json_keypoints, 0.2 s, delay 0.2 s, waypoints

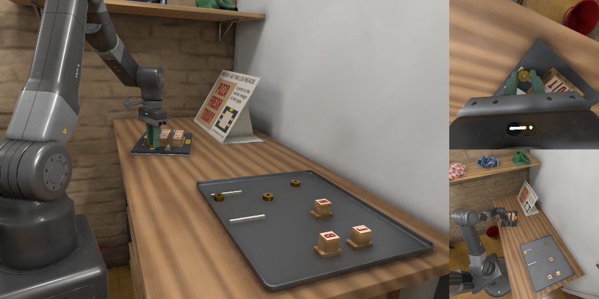R 429 340 40, 0 0 -100, -25 97 0, 26. Base. Camera 78 -677 365, 51 80 -31, 85 -52 5
{"arm": {"points": [429.3, 339.6, 160.4, 435.2, 317.4, 40.4, 423.8, 362.1, 40.4]}, "base": [0.0, 0.0, 0.000]}

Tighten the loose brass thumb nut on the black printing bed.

{"arm": {"points": [429.7, 339.5, 160.4, 433.8, 330.4, 40.4, 425.8, 348.7, 40.4]}, "base": [0.1, 0.3, 0.000]}
